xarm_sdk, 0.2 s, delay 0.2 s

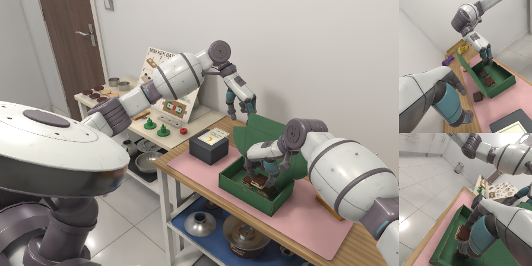R 735 -32 103, 13 0 -99, 1 100 0, 20, tips 22 30 153, 23 86 155, 9 55 81. L 889 160 186, 5 -3 -100, 0 100 -3, 28, tips 21 -25 153, 22 -91 155, 9 -54 92. Base. Camera 54 -395 750, 62 57 -53, 67 -74 -1
right.set_servo_cartesian([735.2, -32.4, 103.0, 179.8, 7.4, 179.7])
right.set_gripper_position(141)
right.move_thumb(21.7, 30.3, 152.7)
right.move_index(22.7, 86.0, 154.7)
right.move_middle(8.7, 54.8, 81.3)
left.set_servo_cartesian([889.1, 159.8, 186.3, -178.2, 3.1, -179.9])
left.set_gripper_position(197)
left.move_thumb(21.1, -24.8, 152.9)
left.move_index(22.0, -91.3, 154.7)
left.move_middle(8.7, -54.1, 92.4)
base.move(0.0, 0.0, 0.0)

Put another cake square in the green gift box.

right.set_servo_cartesian([734.9, -32.5, 102.6, 179.6, 7.7, 179.8])
right.set_gripper_position(37)
right.move_thumb(22.3, 34.7, 152.0)
right.move_index(23.3, 81.6, 153.9)
right.move_middle(8.7, 54.9, 81.3)
left.set_servo_cartesian([933.4, 110.0, 115.7, -178.8, 0.8, -179.9])
left.move_thumb(21.2, -24.6, 152.9)
left.move_index(21.9, -91.2, 154.7)
left.move_middle(8.7, -54.2, 92.6)
base.move(-0.1, 0.1, 0.0)
